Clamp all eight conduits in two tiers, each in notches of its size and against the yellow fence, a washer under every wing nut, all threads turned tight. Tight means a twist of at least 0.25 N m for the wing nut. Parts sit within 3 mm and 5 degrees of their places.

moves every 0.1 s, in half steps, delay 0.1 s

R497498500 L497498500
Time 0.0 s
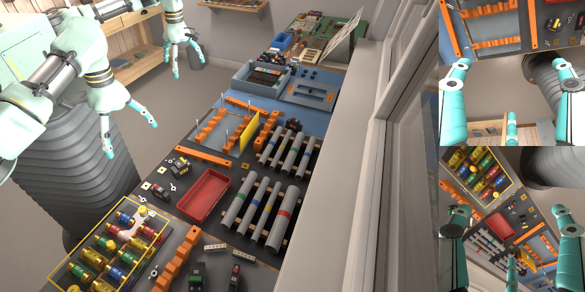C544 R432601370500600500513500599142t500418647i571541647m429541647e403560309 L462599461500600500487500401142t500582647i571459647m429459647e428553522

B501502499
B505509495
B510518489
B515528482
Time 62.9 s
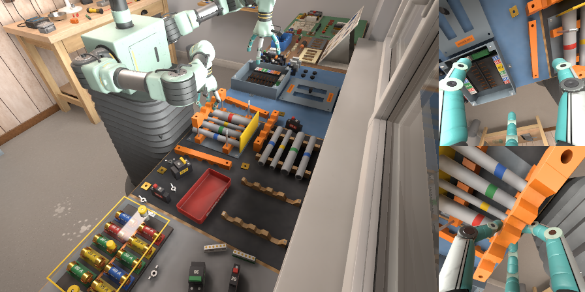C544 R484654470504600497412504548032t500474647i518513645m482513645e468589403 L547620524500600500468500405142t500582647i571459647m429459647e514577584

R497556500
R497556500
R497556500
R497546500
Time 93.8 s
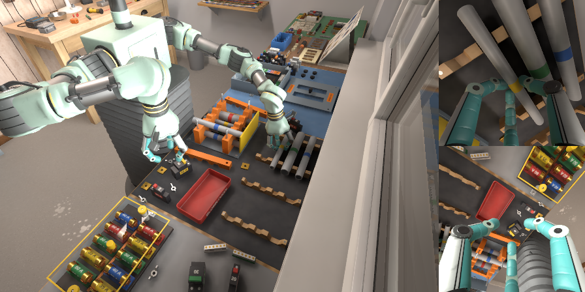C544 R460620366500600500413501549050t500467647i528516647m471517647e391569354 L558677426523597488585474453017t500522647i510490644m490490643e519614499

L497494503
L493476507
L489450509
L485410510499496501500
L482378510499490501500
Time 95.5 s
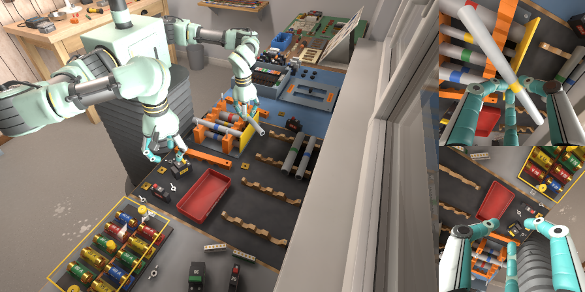C544 R460620366500600500413500549050t500467647i528516647m471517647e391570354 L518648445509600497588494548017t500521647i510490643m490490643e526602516

L377494562496414521500e499542518
L382498559495418520500e497542517
L410520544497438514500e496546513
L445544525497462509500
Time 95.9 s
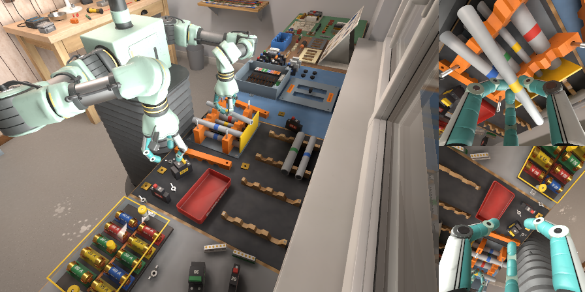C544 R460619366500600500413500549050t500467647i528516647m471517647e391569354 L499648454500600496558503581017t500521647i510490643m490490643e526607519

L475548512
L490536504500494503500
hold
hold
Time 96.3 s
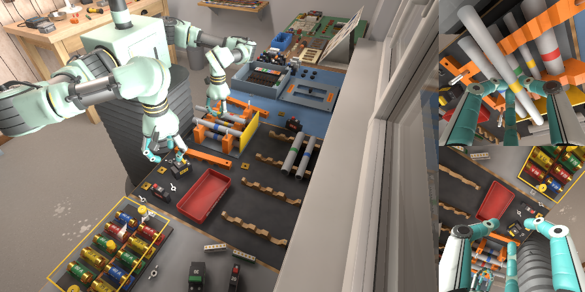C544 R460620366500600500413500549050t500467647i528516647m471517647e391569354 L495654456498600495548505587017t500521647i510490643m490490643e525613520

hold
L499498501
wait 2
L501514499
L503528497
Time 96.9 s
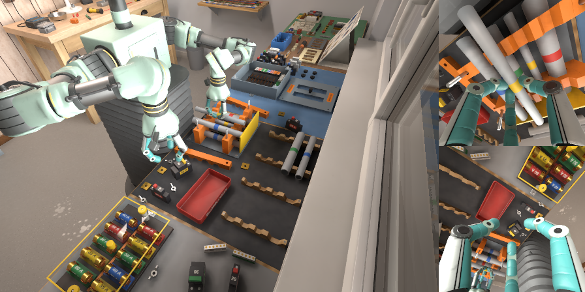C544 R460619366500600500413501549050t500467647i528516647m471517647e391569354 L494655456497600496548505587017t500521647i510490643m490490643e525613519

L507540496
L508538497
L511526494
L513514496
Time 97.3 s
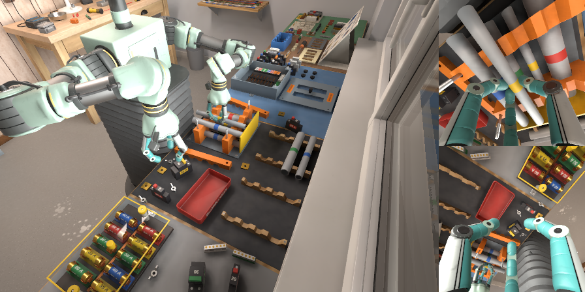C544 R460620366500600500413501549050t500467647i528516647m471517647e391569354 L495661455497600496548505587017t500521647i510490643m490490643e524617520

L510504496
Lm505506497
Lt500491496i499504499m501504499
Lt500499498i507499501m493499502
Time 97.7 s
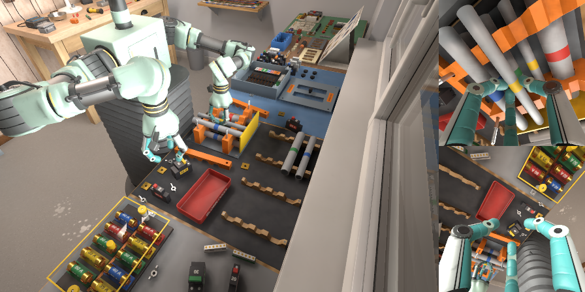C544 R460619366500600500413501549050t500467647i528516647m471517647e391569354 L497662454497600496548505587017t500521647i510490643m490490643e524617520

Lt500505499i513496503m487496503
Lt500506500i513496503m486496504
Lt500505500i512497503m487497503
Li505499501m495499501
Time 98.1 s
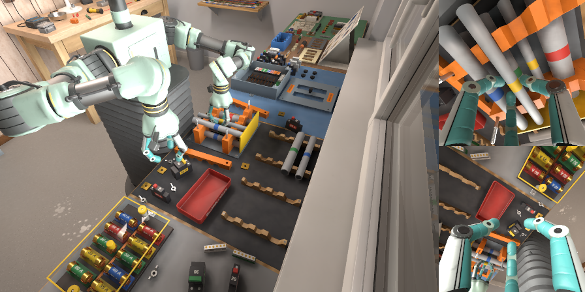C544 R460620366500600500413501549050t500467647i528516647m471517647e391569354 L497662454497600496548505587036t500526646i521487646m478487646e524617520

Lt500501500i501500500m499500500
Lt500499500
Lt500499500m501500500
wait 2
L501452504t500509500i507496500m493496500
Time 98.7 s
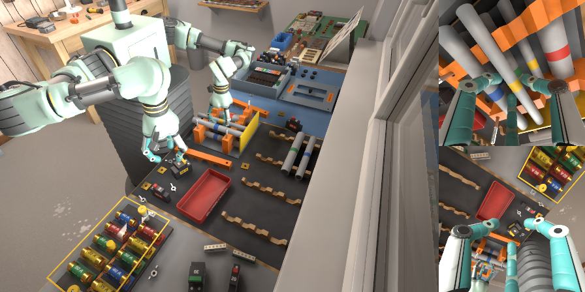C544 R460620366500600500413501549050t500467647i528516647m471517647e391569354 L497662454497600496548505587039t500527646i524486647m476486647e524617520

L509412503500504500500t500510500i508495500m492495500
L531402491503524491500i507496500
L558426475504546484500
L591460457505562477500
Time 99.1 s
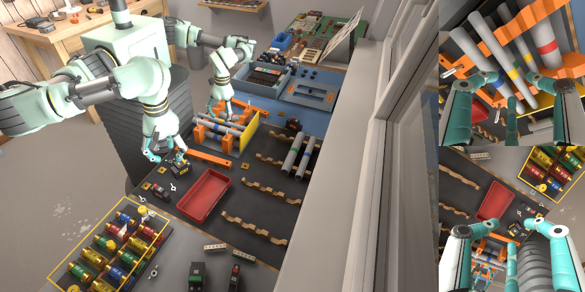C544 R460619367500600500413501549050t500467647i528516647m471517647e391569354 L501650452500600497556503583057t500537646i532482647m468482647e526607518

L616480446507566476500
L632490441507570473500
L636494440507576470500
L635496441508580469500
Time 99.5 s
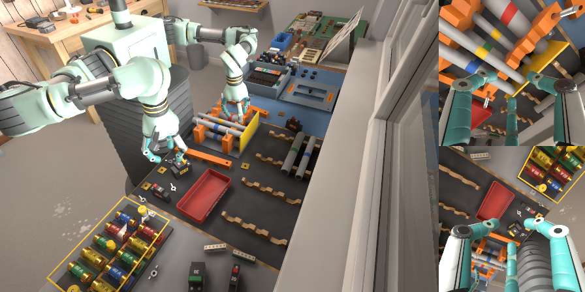C544 R460620366500600500413500549050t500467647i528516647m471517647e391569354 L520648444512599498582491557058t500537646i532482647m468481647e526596514

L632496441508582469500
L629496441508582469500
L630498442506582467500
L630504442506582467500
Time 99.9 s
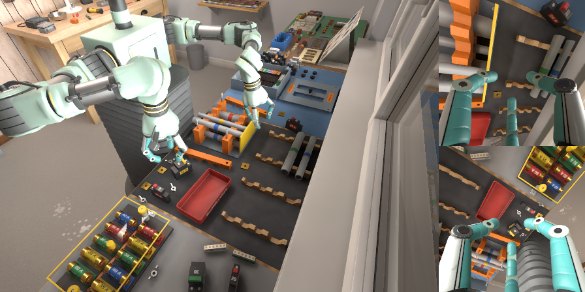C544 R460620366500600500413501549050t500467647i528516647m471517647e391569354 L540648434526596494595476517058t500537646i532482647m468481647e524591508

L628514445505580469500
L609536453507580470500
L587562462507578470500
L558588475505564474500
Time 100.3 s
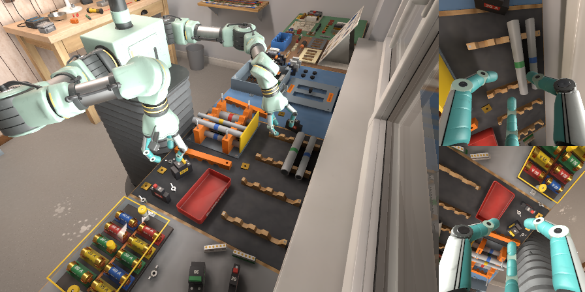C544 R460620366500600500413501549050t500467647i528516647m471517647e391569354 L559652426536592485589461476058t500537646i532482647m468481647e523593504

L537602485504548482500
L518584493501528487500
L508554497
hold
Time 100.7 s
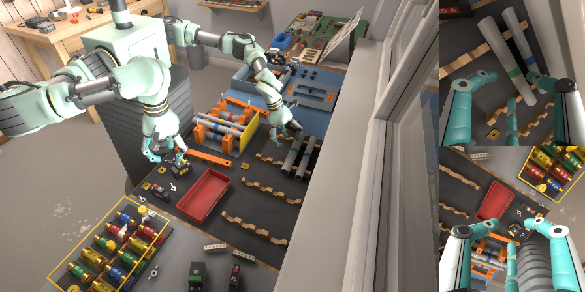C544 R460620366500600500413501549050t500467647i528516647m471517647e391569354 L564665423540589479579455458058t500537646i532482647m468481647e523603504

L499508501499502499500
hold
hold
hold
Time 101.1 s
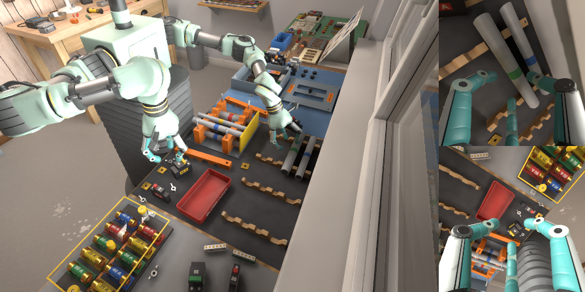C544 R460619366500600500413501549050t500467647i528516647m471517647e391569354 L564667423540589478578454457058t500537646i532482647m468481647e522604504

L507522498
L518546493
L524564490
L525562488
L515542493500502500500
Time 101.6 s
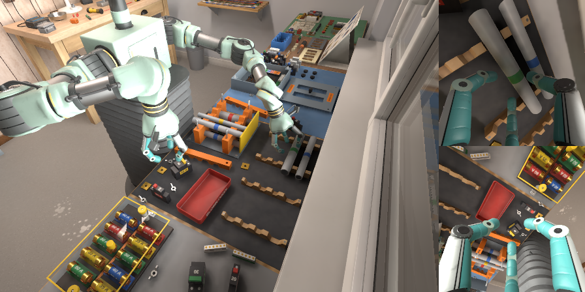C544 R460620366500600500413501549050t500467647i528516647m471517647e391569354 L567673422540589478578454457058t500537646i532482647m468481647e520609500

L508522497
L501506501
L500500503500500500500
hold
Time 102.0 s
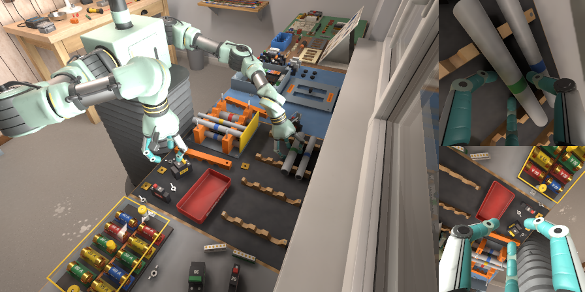C544 R460620366500600500413501549050t500467647i528516647m471517647e391569354 L568678421540589478578455456058t500537646i532482647m468481647e519611498

hold
hold
L499496504t500496500i496502500m504502500
Lt500488500i489506500m511506500
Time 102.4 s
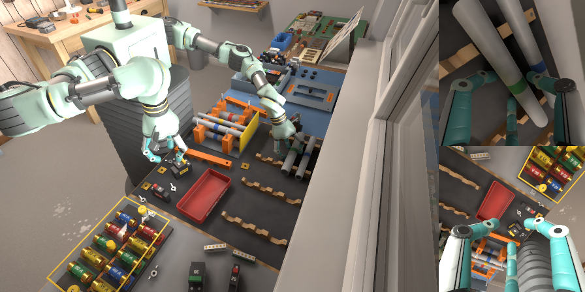C544 R460620366500600500413501549050t500467647i528516647m471517647e391569354 L568678421539589478578455457057t500536646i532482647m468482647e519611498

Lm511506500
Lt500495501i489506500m511507500
Lt500498498i498502498m502502498
Lt500493496i495505496m505504496
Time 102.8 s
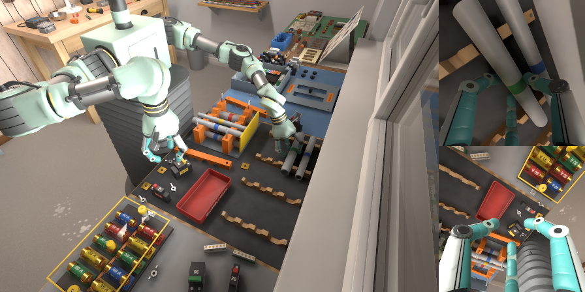C544 R460619366500600500413501549050t500467647i528516647m471517647e391569354 L568678421539589478578455457040t500532648i522486647m478486648e519611498

Lt500487495i492507494m509507494
Lm508507496
Lt500486496i492508497m507507497
Li494508497m506507497
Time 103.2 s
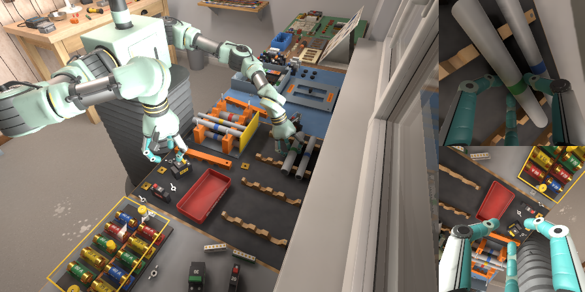C544 R460620366500600500413500549050t500467647i528516647m471517647e391569354 L569678421539589478578455457036t500531646i520487645m481487645e519611498

Lt500487496m505508497
L497496503i495508497
L496492504
L489476509i496509497m504509497
L480452512
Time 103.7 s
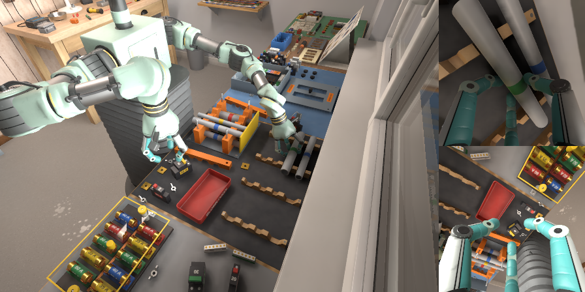C544 R460620366500600500413501549050t500467647i528516647m471517647e391569354 L568678421539589478578455457036t500531647i519487645m481487645e519611499

L476414516499496501500
L475380517499492501500
L475356517499488504500i497509498m503509498
L471352519499480507500
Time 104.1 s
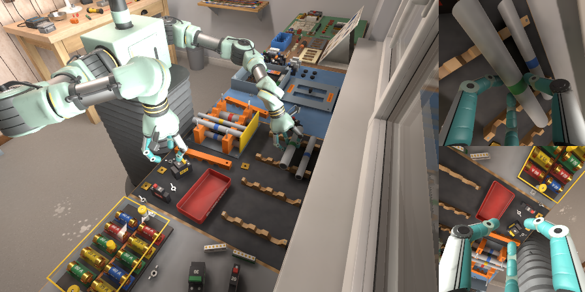C544 R460619367500600500413500549050t500467647i528516647m471517647e391569354 L565665423540589478579455459036t500531647i520487645m480487645e522601503

L454372531496464513500
L434402545496446518500e506438517
L408438561495432523500i497510497m503509497e509464528
L391464576493422524500e511476535
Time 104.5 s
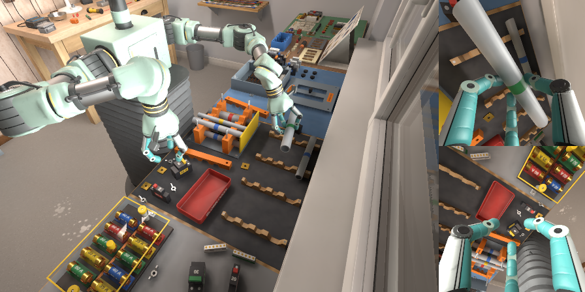C544 R460620366500600500413500549050t500467647i528516647m471517647e391570354 L558647427537591484588460475036t500531647i520487645m480488645e524590507

L378482583493418527500e512490539
L371492587492416528500i491506496m509506496
L370496589492416528500
L370496589492416528500
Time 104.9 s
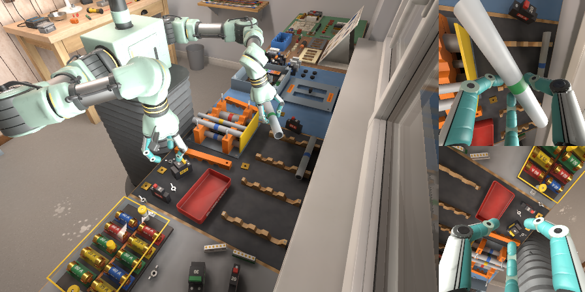C544 R460620366500600500413501549050t500467647i528516647m471517647e391569354 L540644439529596494595472516035t500531647i519487645m481487645e526588514

L370498589493416530500
L370498589493416530500
L372500590493422527500
L373502589496428524500
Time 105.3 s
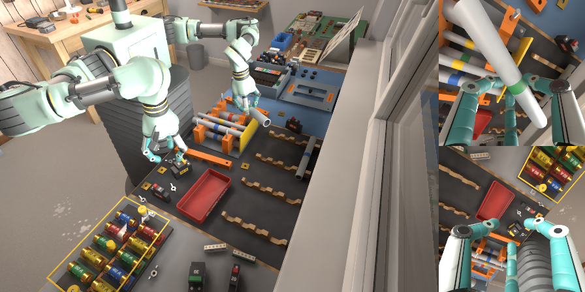C544 R460619366500600500413501549050t500467647i528516647m471517647e391569354 L519644452516599500581487557034t500530647i517487645m483486645e528593521

L388512578495430523500i495508496m505508496
L408524564495432523500
L439546544496448518500
L467562526
